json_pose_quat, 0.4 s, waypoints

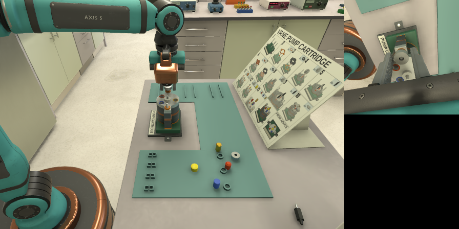R 587 212 125, 0 0 -100, 100 -1 0, 33. Camera 609 -406 496, -1 78 -63, 100 0 -1
{"arm": {"position": [0.587, 0.212, 0.125], "rotation": [0.000, 0.711, 0.704, -0.002], "gripper": 0.033}}

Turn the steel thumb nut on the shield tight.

{"arm": {"rotation": [0.002, 0.262, 0.965, 0.000]}}
